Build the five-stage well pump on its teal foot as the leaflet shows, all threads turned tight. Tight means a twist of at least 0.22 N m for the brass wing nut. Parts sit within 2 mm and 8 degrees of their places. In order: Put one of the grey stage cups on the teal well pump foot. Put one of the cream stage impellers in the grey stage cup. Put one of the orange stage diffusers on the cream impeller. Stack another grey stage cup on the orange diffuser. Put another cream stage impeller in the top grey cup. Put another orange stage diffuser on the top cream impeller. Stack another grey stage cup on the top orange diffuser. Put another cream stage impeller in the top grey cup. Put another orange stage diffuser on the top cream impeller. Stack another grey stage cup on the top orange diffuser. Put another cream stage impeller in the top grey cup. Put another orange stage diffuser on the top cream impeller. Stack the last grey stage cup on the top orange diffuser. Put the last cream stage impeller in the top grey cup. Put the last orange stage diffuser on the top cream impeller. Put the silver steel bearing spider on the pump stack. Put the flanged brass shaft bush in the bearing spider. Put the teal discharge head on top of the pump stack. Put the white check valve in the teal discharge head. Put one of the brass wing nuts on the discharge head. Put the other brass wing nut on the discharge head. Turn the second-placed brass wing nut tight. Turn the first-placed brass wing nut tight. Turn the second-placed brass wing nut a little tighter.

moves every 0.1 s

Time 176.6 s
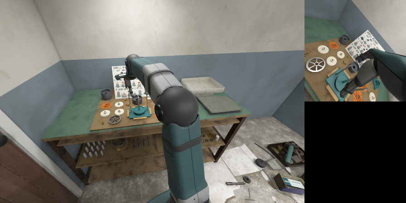C536 R466592406500600500460500591096t515488623i521606624m504606625e517541299 E476536

hold
R500498500
R500494500e500494500
R500488500e500488500
R500483500e500481500
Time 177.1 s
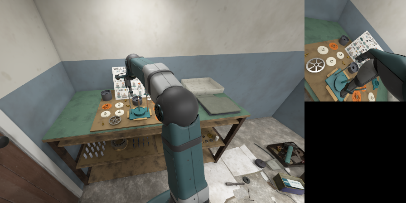C536 R466591406500600500460500591096t515488623i521606624m504606625e517542299 E476536

R500478500e500479500
R500473500e500478500
R500474500e500478500
R500475500e500478500
R500477500e500478500
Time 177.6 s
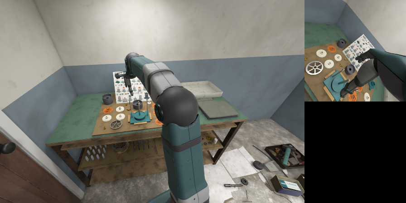C536 R466590406500600500460500591096t515488623i521606624m504606625e516543300 E476536

R500479500e500478500
R500480500e500478500
R500479500e500478500
R500477500e500478500
R500477500e500478500
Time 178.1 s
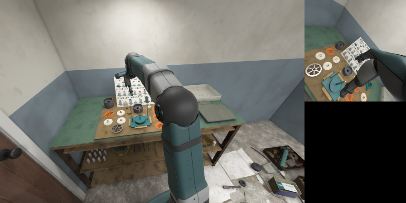C536 R466590406500600500460500591096t515488623i521606624m504606625e516543300 E476536

R500479500e500478500
R500478500e500478500
R500478500e500478500
R500478500e500478500
R500479500e500478500
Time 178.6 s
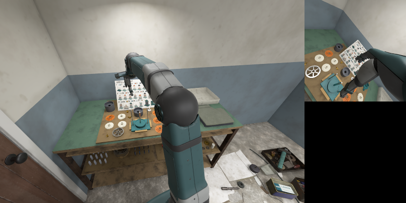C536 R466590406500600500460500591096t515488623i521606624m504606625e516543300 E476536

R500478500e500478500
R501478500e500478500
R501481500e500478500
R500486500e500479500
R500492500e500486500
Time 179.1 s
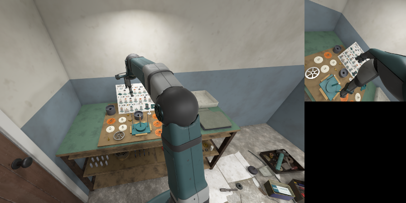C536 R466592406500600500460500591096t515488623i521606624m504606625e516542300 E476536

hold
hold
hold
hold
R509502502500502500500
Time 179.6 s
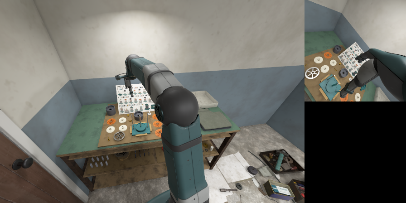C536 R466592406500600500460500592096t515488623i521606624m504606625e517541299 E476536

R520506504500504500500
R535511507500507500500
R546514508500509500500
R553516506500510500500
R555516504500510500500
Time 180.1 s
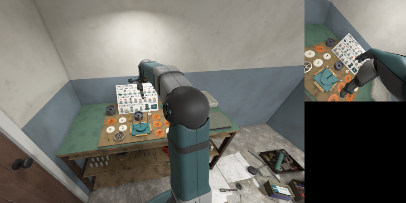C536 R486599409500600500473500596096t515488623i521606624m504606625e521540297 E476536

R556517501500510500500
R555517500500510500500
R555518497500510500500
R556518494500510500500
R555517490500511500500
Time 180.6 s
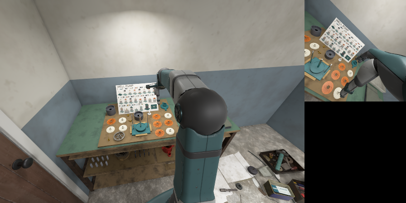C536 R514608407500600500492500600096t515488623i521606624m504606625e527538292 E476536

R554517488500511500500
R553518486500510499500
R550517484499510499500
R539513486499508500500
R526509490500505500500
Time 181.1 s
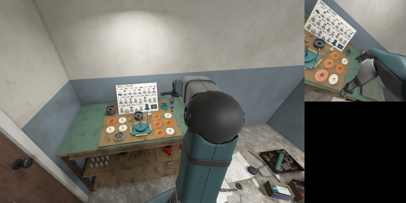C536 R535616400499600500508500600096t515488623i521606624m504606625e531537287 E476536

R515505495500503499500
R508502497
R505501499
hold
hold
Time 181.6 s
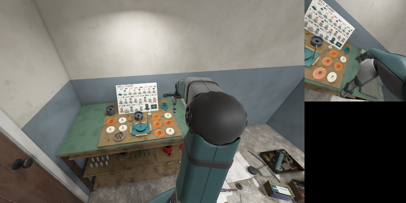C536 R539617399500600500510500599096t515488623i521606624m504606625e531537286 E476536

hold
R500499499
R500497499
R500492500e500492499
R500486500e500485500
R500480500e500479500
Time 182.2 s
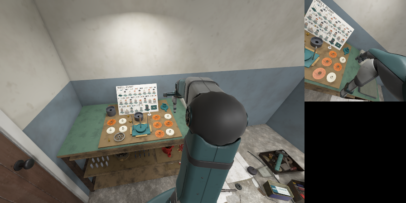C536 R539617399500600500510500599096t515488623i521606624m504606625e531538286 E476536

R500476500e500478499
R500473500e500477499
R500474500e500477499
R500476500e500478500
R500478501e500478500
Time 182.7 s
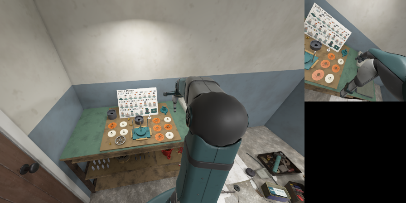C536 R539615399500600500510500599096t515488623i521606624m504606625e531538286 E476536

R500478501e500478500
R500478500e500478500
R500479500e500478500
R500479500e500478500
R500479500e500478500
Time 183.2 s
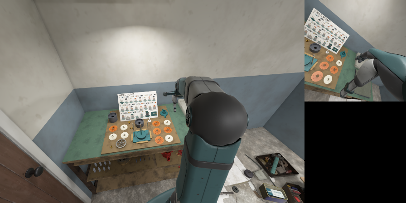C536 R539615399500600500510500599096t515488623i521606624m504606625e531538286 E476536

R500478500e500478499
R500478500e500478500
R500478500e500478500
R500479500e500478500
R500479500e500478500
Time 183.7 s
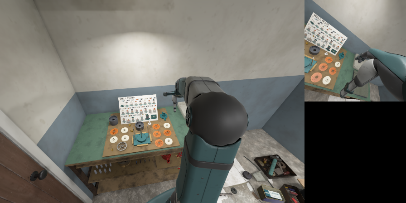C536 R539615399500600500510500599096t515488623i521606624m504606625e531538286 E476536

R500478500e500478500
R500479500e500478500
R500484500e500478501
R500490500e500484502
hold
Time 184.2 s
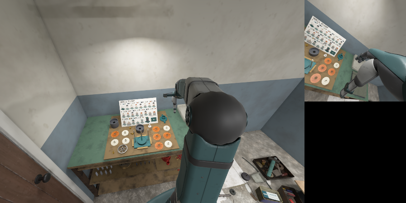C536 R539617399500600500510500599096t515488623i521606624m504606625e531537286 E476536

hold
hold
hold
hold
R498503492499500500500
R495508482497500501500
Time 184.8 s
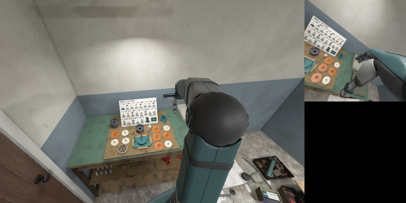C536 R539618396500600499510501599096t515488623i521606624m504606625e531537285 E476536

R491514469494499501500
R488519460492498501500
R488521455490498501500
R488521454490498501500
R489521453490498501500
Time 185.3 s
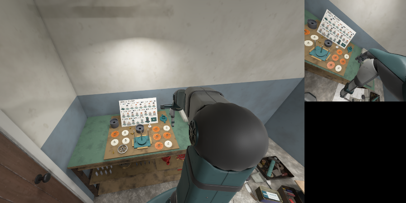C536 R533628375499599484507516598096t515488623i521606624m504606625e530535275 E476536

R489521453490498501500
R490521452490498500500
R491521452491498500500
R492520453491498500500
R492519455491498500500
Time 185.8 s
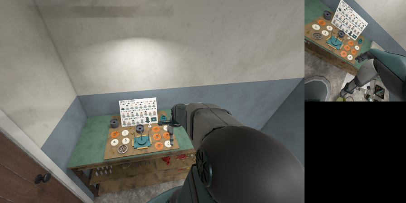C536 R529639350499595469503531595096t515488623i521606624m504606625e529535263 E476536

R494515465492498500500
R496510477495499500500
R498505488497500500500
R499502494
hold
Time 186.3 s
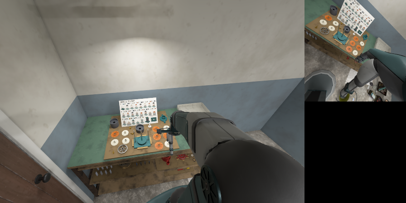C536 R527643340499593463502537593096t515488623i521606624m504606625e529536258 E476536

hold
hold
B501500503
B503500512
B507500526
B511500540
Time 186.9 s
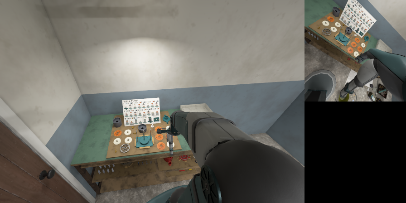C536 R527643340499593463502537593096t515488623i521606624m504606625e529536258 E476536

R499500501 B515501552
B517501562
R499500500 B519501570
R499500499500499500500 B521501575
B522502580
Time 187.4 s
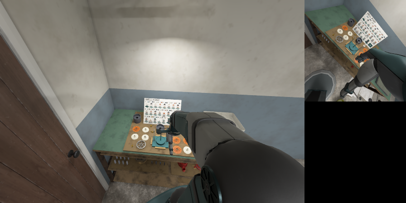C536 R527643340499593463501537593096t515488623i521606624m504606625e530536257 E476536

B522502581
B522502578
B521501572
B519501566
B516501558
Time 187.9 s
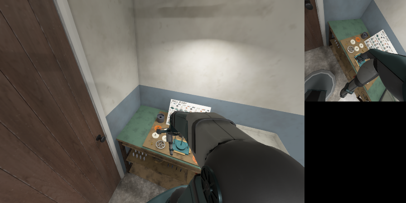C536 R527643340499593463501537593096t515488623i521606624m504606625e530536257 E476536

B513501548
B509501535
R501500500 B506500521
R501500500500501500500 B504500507
R501500500 B509500501
